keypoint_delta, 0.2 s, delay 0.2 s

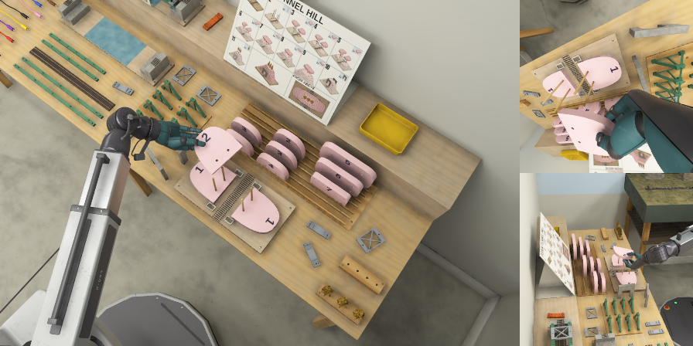R -168 1180 540, 99 6 -10, -4 97 22, 10, tips 15 34 121, 21 59 122, 4 60 122, -12 60 119, -28 58 108. Base. Camera 1386, 0 93 36, 100 0 0

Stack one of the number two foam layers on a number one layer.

R475524445500507548501489532t502514495i499493499m500498499r499500500l500500500 B500500500
